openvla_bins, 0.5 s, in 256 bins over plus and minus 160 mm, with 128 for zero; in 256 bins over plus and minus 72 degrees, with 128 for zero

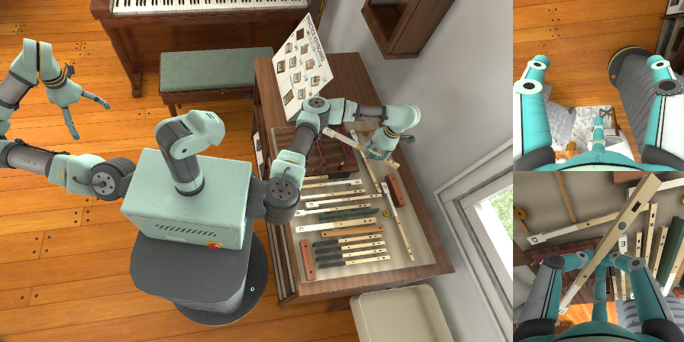R 457 -67 1125, -6 45 89, -55 73 -41, 6, tips 0 -16 145, 5 7 142, -5 7 142. L -579 -184 953, -5 47 88, 84 -46 29, 142, tips 0 82 147, 71 -41 147, -71 -41 147. Base. Camera 1082, 5 -47 -88

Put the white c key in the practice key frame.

72 66 158 131 110 97 23 128 128 128 128 128 128 128 128 128 128 128 128 128 128 128 255 128 128 128 128 128 128 128 128 128 128 128 128
